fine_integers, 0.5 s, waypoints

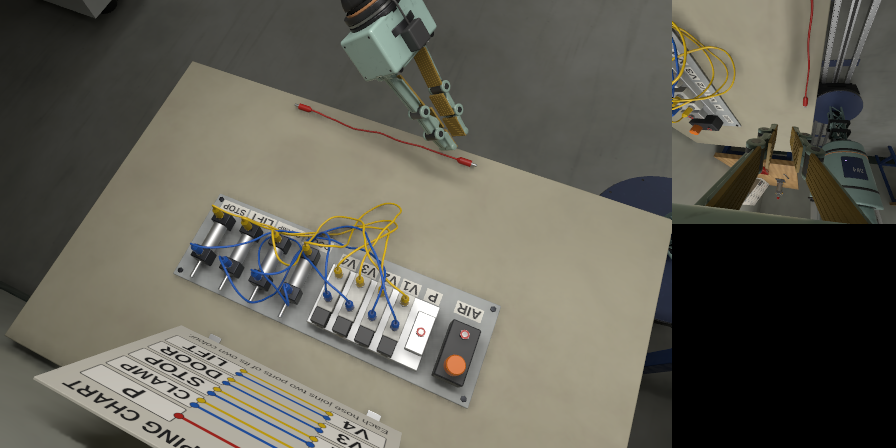R 705 341 144, -67 17 -72, -20 -98 -5, 27. Camera 647 814 839, 22 -31 -92, -90 -42 -8
70499,34115,14350,-28017,2509,11137,2666

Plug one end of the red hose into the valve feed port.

67450,30629,5524,-29051,-96,12002,2667
